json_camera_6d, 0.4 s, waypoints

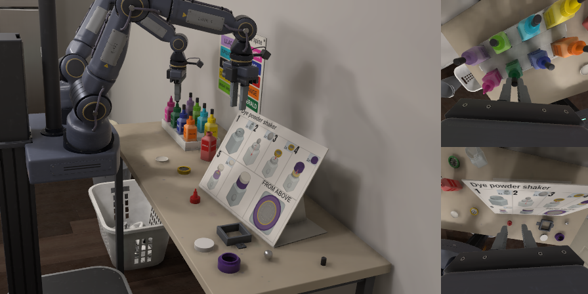R 52 -127 1547, -6 93 35, 61 31 -72, 30. L -176 -204 2135, -6 93 35, -12 34 -93, 12. Base. Camera 1582, 6 -93 -36
{"right": {"position": [0.052, -0.127, 1.547], "rotation": [0.786, -0.176, 0.592, 0.615, 0.312, -0.724], "gripper": 0.030}, "left": {"position": [-0.176, -0.204, 2.135], "rotation": [0.991, 0.096, -0.091, -0.119, 0.345, -0.931], "gripper": 0.012}, "base": [0.000, 0.000, 0.000]}

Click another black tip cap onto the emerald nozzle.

{"right": {"position": [0.052, -0.127, 1.546], "rotation": [0.786, -0.176, 0.592, 0.615, 0.312, -0.724], "gripper": 0.030}, "left": {"position": [-0.177, -0.194, 2.139], "rotation": [0.991, 0.096, -0.091, -0.119, 0.345, -0.931], "gripper": 0.000}, "base": [0.000, 0.000, 0.000]}
